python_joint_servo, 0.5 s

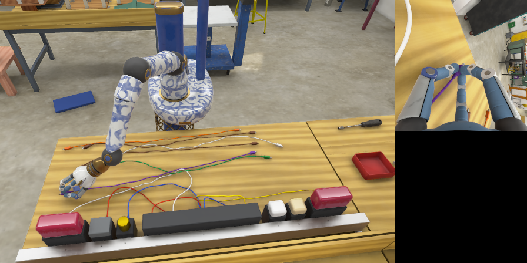R joints 27 59 -4 86 82 -37 17, 557 -459 45, 16 -81 -57, -80 -44 40, 6, tips 0 -13 146, 5 3 143, -12 8 145. Torso joints 526. Base. Camera 1170 -38 962, -69 10 -72, 12 99 2
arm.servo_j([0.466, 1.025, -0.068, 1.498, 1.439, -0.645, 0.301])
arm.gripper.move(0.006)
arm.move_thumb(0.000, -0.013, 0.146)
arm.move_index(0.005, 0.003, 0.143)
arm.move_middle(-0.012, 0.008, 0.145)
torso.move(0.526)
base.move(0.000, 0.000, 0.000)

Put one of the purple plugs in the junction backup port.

arm.servo_j([0.446, 0.966, -0.064, 1.561, 1.442, -0.657, 0.304])
arm.gripper.move(0.000)
arm.move_thumb(0.000, -0.005, 0.142)
arm.move_index(0.001, 0.000, 0.140)
arm.move_middle(-0.004, -0.003, 0.140)
